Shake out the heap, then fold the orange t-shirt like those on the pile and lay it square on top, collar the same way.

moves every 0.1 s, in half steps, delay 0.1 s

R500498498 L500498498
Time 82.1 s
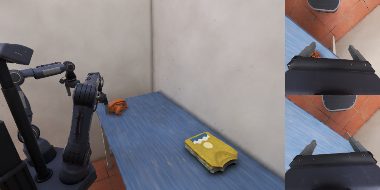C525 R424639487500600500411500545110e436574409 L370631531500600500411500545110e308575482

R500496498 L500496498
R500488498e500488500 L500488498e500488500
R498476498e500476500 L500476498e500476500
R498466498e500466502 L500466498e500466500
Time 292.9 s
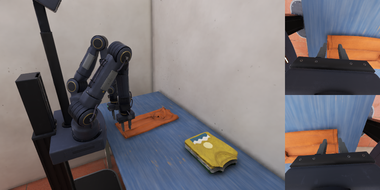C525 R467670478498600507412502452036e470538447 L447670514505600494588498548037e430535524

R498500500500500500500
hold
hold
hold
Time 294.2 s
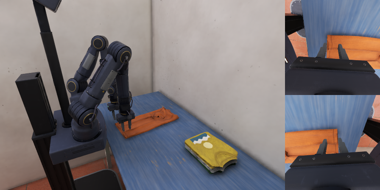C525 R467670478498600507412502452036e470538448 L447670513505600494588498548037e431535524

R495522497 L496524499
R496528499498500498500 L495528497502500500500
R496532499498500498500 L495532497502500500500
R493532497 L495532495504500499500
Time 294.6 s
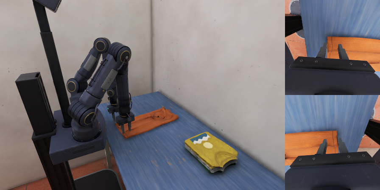C525 R466676478499600506412502452036e469541459 L447676513505600496588498548037e437540519

R493532497499500496500 L493532495
R495530497 L495530497502500500500
R496524499 L496526499502500500500
R498518498498500498500 L495518497
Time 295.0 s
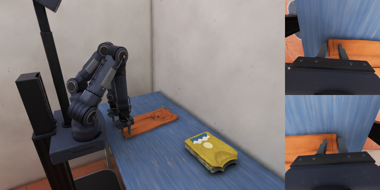C525 R465683477501600505412503452036e463546473 L446683512505600498588497548037e443547513

R498510498 L497508496
L498502498
hold
hold
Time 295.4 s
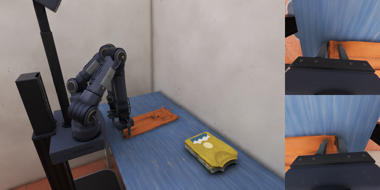C525 R465684477502600505412504452036e461547476 L446684512505600498588496548037e444548512

R504500501500500500482 L505502503500500500481
R511500504 L509502507
R509502505 L509502505
hold
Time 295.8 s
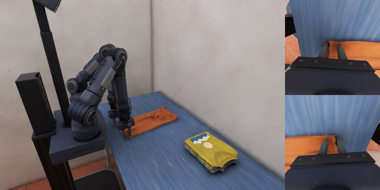C525 R467684478502600505412504452018e463547474 L448684513506600498588496548018e444547513

R498500498500500500497
hold
hold
hold
R502502502500500500484 L503502504500500502491
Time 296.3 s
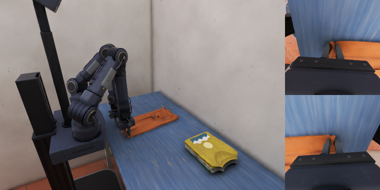C525 R467684478502600505412504452015e463547474 L448684513506600498588496548018e444547513

R509502505 L509502507500500502491
R509502503 L509502505500500502491
R504502501
hold
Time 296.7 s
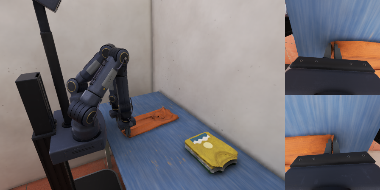C525 R469684479502600505412504452003e466547472 L449684514505600499588496548009e444547515

hold
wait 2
R502490500 L500490500498500498500
R502476502500500502500 L502476502
R505460503 L505460503498500500495
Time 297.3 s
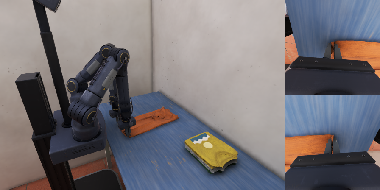C525 R469683479502600505412504452003e468546467 L450683514505600498588496548008e442545517

R509450505502500502500 L509450505498500500500
R513446508 L515446508498500500500
R520448509500500502500 L520448511498500502500
R524450512499500504500 L525450514498500502500
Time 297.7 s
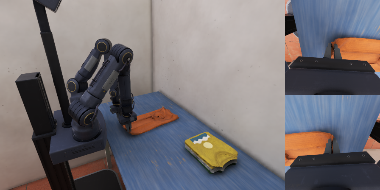C525 R472672481501600506412503452003e473540447 L452672515505600497588497548004e433537525

R529450516499500504500 L529452516498500502500
R531454517498500502500 L529454518498500502500e467482532
R531458519498500502500 L529456518499500504500e472486527
R531460519497500505500 L531460517497500505500e480492526
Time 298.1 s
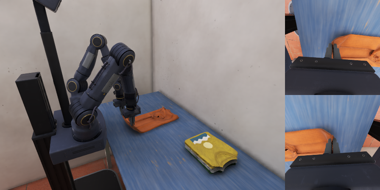C525 R478662484498600505412501452003e475539436 L459662519503600495588500548004e425532532

R533462519497500505500 L535462519497500505500e486496525
R536464521499500504500 L538464520497500505500
R538466520499500504500 L538466520499500504500
R540468522497500505500 L540468522499500504500
